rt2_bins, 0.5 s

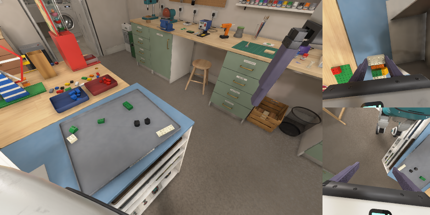R 410 -163 1188, 0 0 -100, 0 100 0, 128. L 7 766 928, 1 0 -100, -48 -88 0, 62. Base. Head 20 45. Camera 146 28 1369, 66 24 -71, 34 -94 0

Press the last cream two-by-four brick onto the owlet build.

0 128 128 128 128 128 128 0 99 144 122 129 128 135 151 128 128 128 128 128
